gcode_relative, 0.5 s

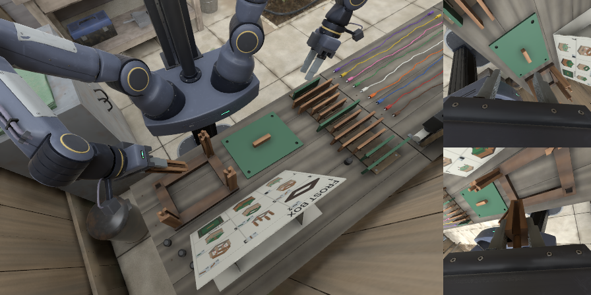R 371 -204 289, -16 42 -89, -22 -90 -38, 29. L 233 343 244, 16 -46 -88, 85 -39 36, 55. Base. Camera 646 -93 777, -46 11 -88, 39 92 -9

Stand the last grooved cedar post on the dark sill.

T1 G91 G1 X-52.9 Y-55.9 Z-64.4 A-15.0 B-6.8 C13.4 S0.2
T2 G91 G1 X-96.7 Y61.5 Z-30.5 A17.7 B5.6 C-7.0 S55.2
